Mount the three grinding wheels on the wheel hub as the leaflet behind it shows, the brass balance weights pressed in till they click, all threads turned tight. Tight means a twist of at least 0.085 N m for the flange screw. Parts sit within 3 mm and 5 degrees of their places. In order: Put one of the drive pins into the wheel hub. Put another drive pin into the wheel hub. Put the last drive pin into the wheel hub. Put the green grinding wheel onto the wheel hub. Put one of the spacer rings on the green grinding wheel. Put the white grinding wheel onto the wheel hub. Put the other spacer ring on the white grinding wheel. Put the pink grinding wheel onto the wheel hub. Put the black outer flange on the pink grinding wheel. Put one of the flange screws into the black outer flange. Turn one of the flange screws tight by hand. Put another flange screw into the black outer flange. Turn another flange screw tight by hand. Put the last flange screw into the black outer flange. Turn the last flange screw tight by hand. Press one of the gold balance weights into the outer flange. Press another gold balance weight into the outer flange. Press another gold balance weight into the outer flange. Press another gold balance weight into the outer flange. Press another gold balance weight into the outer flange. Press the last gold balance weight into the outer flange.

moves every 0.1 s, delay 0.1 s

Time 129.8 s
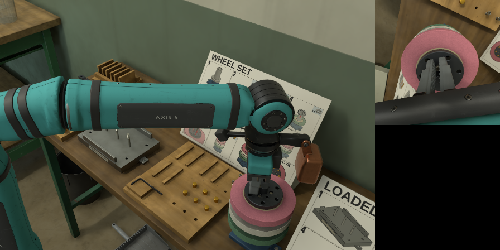C538 R539662394500600500523500597009

R501499502500551500500
R500499501500525500504
R498499499500488499500
R497499498500458499500
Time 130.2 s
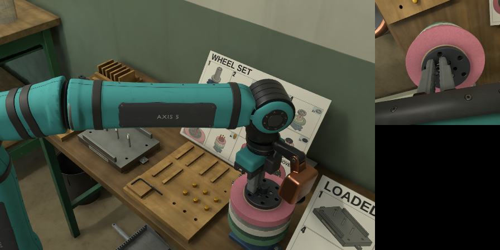C538 R540662395500600501576500566013

R497498496500438499500
R497498496500430500500
R498498495500427500500
R498499496500427500500
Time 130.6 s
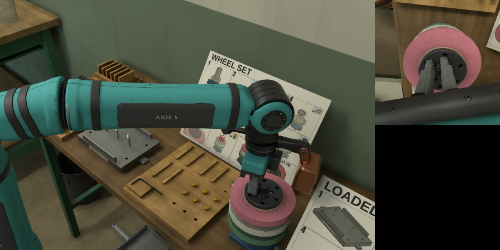C538 R539662395500600500541500591013

R499499496500437499500
R499499497500458499500
R499498499500490500495
R498498501500525500500
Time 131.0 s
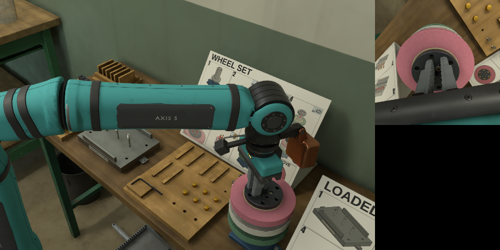C538 R539662393500600500461500592013

R498498502500551500500
R499498503500566500500
R499498503500572500500
R500498503500573500500
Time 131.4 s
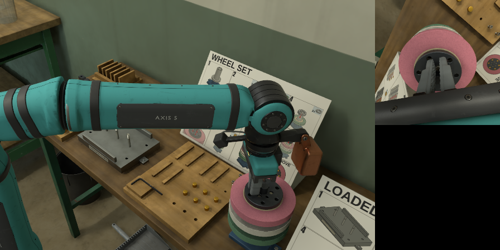C538 R539662394500600500499500600009

R501498503500572500500
R501498502500555500500
R500498501500532500504
R499498499499495500500
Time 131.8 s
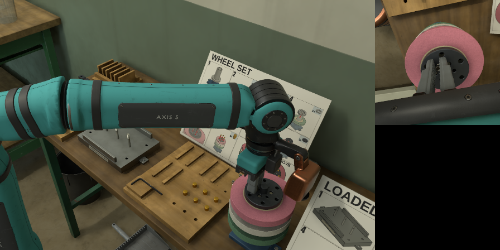C538 R540662395500600501569500572009

R497498498499463499500
R497499497500441499500
R497499496500431500500
R498499496500428500500
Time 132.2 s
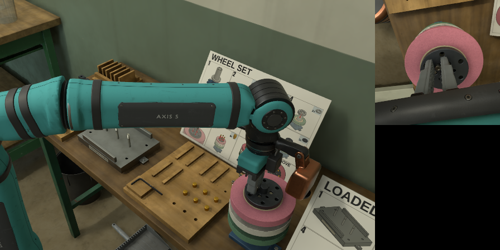C538 R540662395500600500553500585013

R499499496500427500500
R499499496500433500500
R499498497500453500500
R498498498500482500495
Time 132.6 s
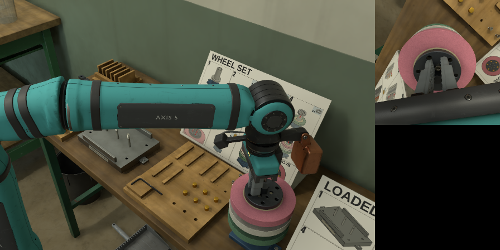C538 R539662394500600500486500599013

R498498500501518500500
R498499502501547500500
R498499503500565500500
R499499503500571500497
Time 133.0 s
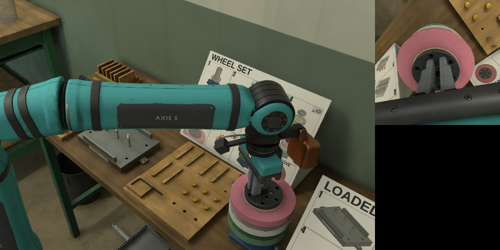C538 R539662394500600500476500597009

R500499503500573500505
R500499503500573500500
R500499502499559500500
R500499501499537500500
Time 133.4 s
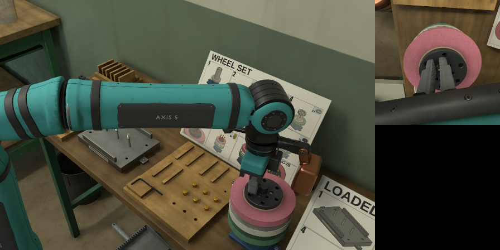C538 R540662395500600501553500585009

hold
R499499500500505500500
hold
hold
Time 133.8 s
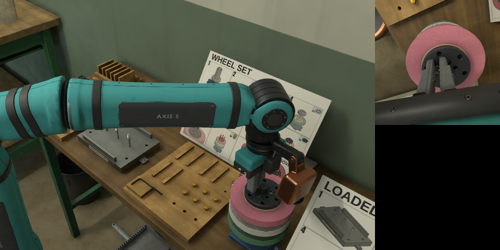C538 R540662395500600500577500564009

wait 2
R498499499500478500510
R497499498500455500504
R497498497500436500500
R497498496500429500500
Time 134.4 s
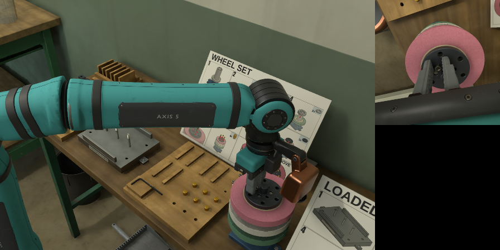C538 R540662395500600500565500576013

R498498495500427500500
R498499495501426500500
R499499496501437500500
R499498497501458500500
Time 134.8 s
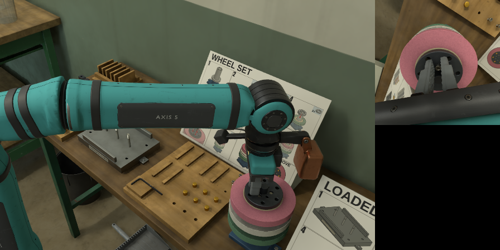C538 R539662394500600500491500600013

R499498499500490499495
R498498501500525500500
R498499502500551500500
R498499503500566500500
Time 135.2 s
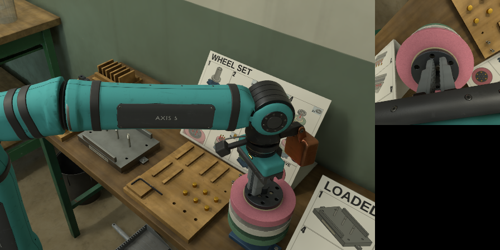C538 R539662393500600500465500594009

R499499503500572500500
R500499503500573500497
R500499503500572500506
R500499502500555500500
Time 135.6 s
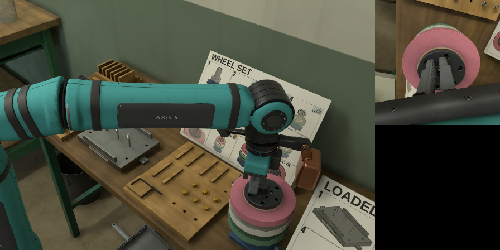C538 R539662394500600500539500592009

R500499501500532500510
R498499500500495500504
R498498498500463500500
R497498497499441500500
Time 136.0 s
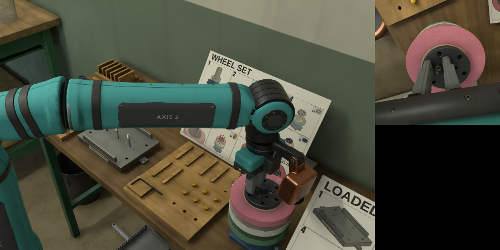C538 R540662395500600501575500566019

R497498496500431500500
R498499496500428500500
R498499495500427500500
R499499496500433499500
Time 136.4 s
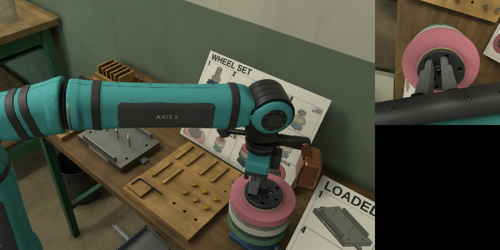C538 R539662394499600500516500599013

R499499497500453499500
R499498498501482500495
R498498500501518500500
R498498502501547500500
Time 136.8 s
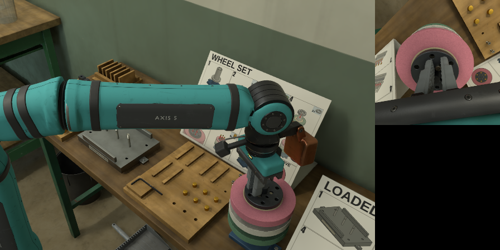C538 R539662393500600500458500591009

R498498503500565500500
R499498503500571500497
R500498503500573500500
R501498503500573500500
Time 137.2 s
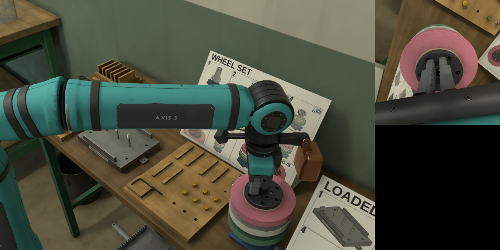C538 R539662394500600500515500599009

R501498502499559500500
R500498501499537500505
R499498500499503500504
R498498498500469500500
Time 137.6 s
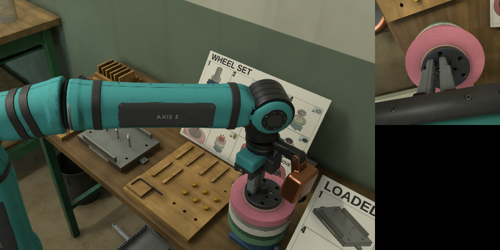C538 R540662395500600500574500567014

R497499497500444500500
R497499496500432500500
R497499496500428500500
R498499496500427500500
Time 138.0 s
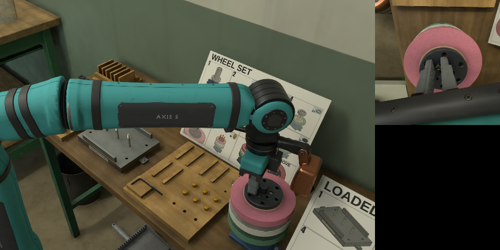C538 R539662394500600500539500592013

R499499496501430500500
R499499497501449500500
R499498498501475500495
R498498500500512500500
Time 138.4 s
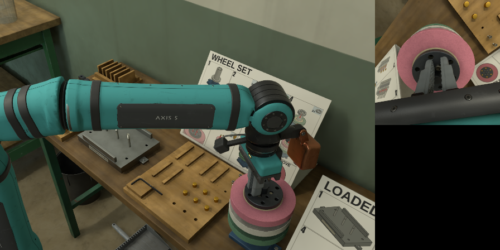C538 R539662393500600500465500594013

R498498502500542500500
R498498503500562500500
R499498503500570500500
R500498503500573500500
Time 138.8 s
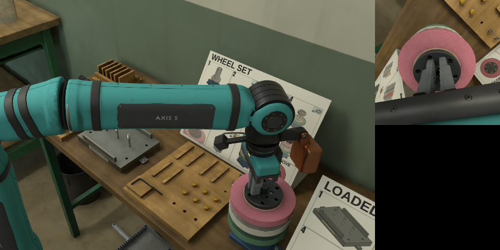C538 R539662394500600500482500598009

R500498503500573500500
R501498502500563500500
R500498501499542500500
R499498500499511500504
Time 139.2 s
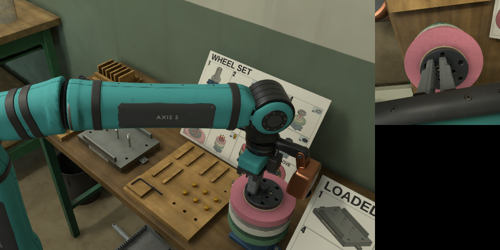C538 R540662395500600501565500576009

R498498499499476500500
R497499498500449499500
R497499497500433500500
R497499496500428500500
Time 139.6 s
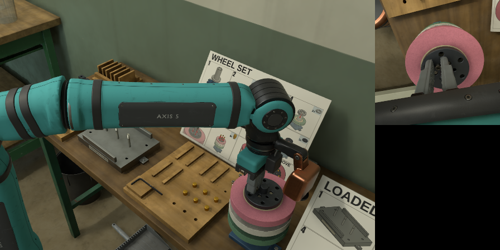C538 R540662395500600500559500580013

R498498495500427500500
R499499495501428500500
R499499496501445500500
R499499498501468500495
